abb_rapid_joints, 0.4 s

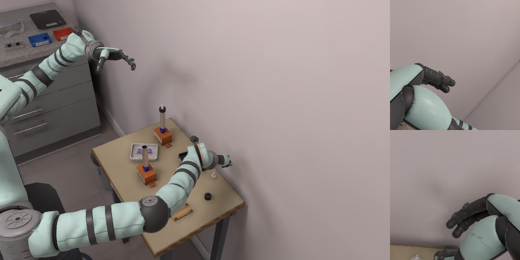R joints 92 44 -87 63 79 -51 101, 731 -159 937, 18 38 -91, 90 -43 0, 29, tips 12 18 105, 20 62 106, 6 57 104. L joints 70 59 -16 108 -83 51 -118, 470 74 1316, -31 -95 -4, -95 31 -3, 81, tips 13 10 103, 18 -89 104, 3 -89 105. Torso joints 222. Base. Camera 173 -765 1905, 42 58 -70, 84 -55 5
T_ROB_R: MoveAbsJ [92.1,44.4,-87.0,63.0,79.3,-50.5,100.5], vmax, fine, tool0;
T_ROB_R: g_MoveTo 29.0;
T_ROB_R: Set_thumb [12.3,18.0,104.7];
T_ROB_R: Set_index [19.6,62.1,106.0];
T_ROB_R: Set_middle [5.5,57.0,104.1];
T_ROB_L: MoveAbsJ [69.8,59.3,-16.2,108.0,-82.9,51.5,-118.4], vmax, fine, tool0;
T_ROB_L: g_MoveTo 80.6;
T_ROB_L: Set_thumb [12.7,10.3,103.3];
T_ROB_L: Set_index [17.8,-89.0,104.3];
T_ROB_L: Set_middle [3.4,-89.5,105.3];
Set_torso [222.4];
Set_base [0.0,0.0,0.0];

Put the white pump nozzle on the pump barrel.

T_ROB_R: g_MoveTo 60.5;
T_ROB_R: Set_thumb [12.2,-10.7,103.0];
T_ROB_R: Set_index [12.6,89.1,104.3];
T_ROB_R: Set_middle [5.4,36.0,65.4];
Set_base [0.0,-0.2,0.0];
